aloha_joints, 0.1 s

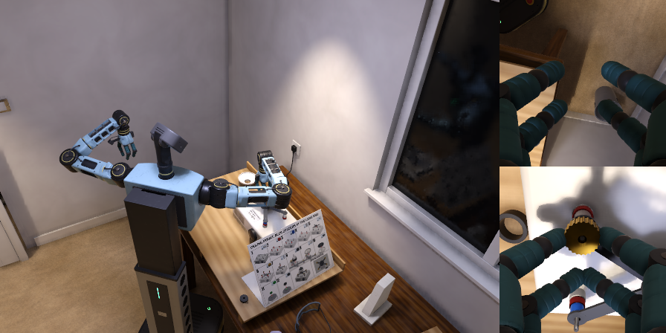R joints 70 71 -72 104 83 -90 163, 456 -344 232, 0 0 -100, -65 -76 0, 21, tips 18 -19 131, 19 18 132, -19 5 127, -19 -5 127. L joints 116 92 -88 124 -74 113 96, 331 372 400, 0 0 -100, 49 87 0, 28, tips 19 22 131, 19 -22 131, -19 -21 131, -19 21 131. Torso joints 757. Base. Camera -1129 -682 1607, 77 20 -60, 27 -96 3
[2.021, 1.603, -1.538, 2.171, -1.298, 1.971, 1.677, 0.25, 0.019, 0.022, 0.131, 0.019, -0.022, 0.131, -0.019, -0.021, 0.131, -0.019, 0.021, 0.131, 1.214, 1.231, -1.251, 1.822, 1.455, -1.577, 2.845, 0.19, 0.018, -0.019, 0.131, 0.019, 0.018, 0.132, -0.019, 0.005, 0.127, -0.019, -0.005, 0.127, 0.757, 0.000, 0.000, 0.000]

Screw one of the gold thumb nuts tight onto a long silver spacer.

[2.021, 1.602, -1.538, 2.170, -1.298, 1.971, 1.677, 0.25, 0.019, 0.022, 0.131, 0.019, -0.022, 0.131, -0.019, -0.022, 0.131, -0.019, 0.021, 0.130, 1.214, 1.227, -1.252, 1.820, 1.453, -1.580, 2.845, 0.05, 0.018, -0.008, 0.128, 0.018, 0.002, 0.126, -0.019, -0.003, 0.123, -0.019, 0.003, 0.123, 0.757, 0.000, 0.000, 0.000]
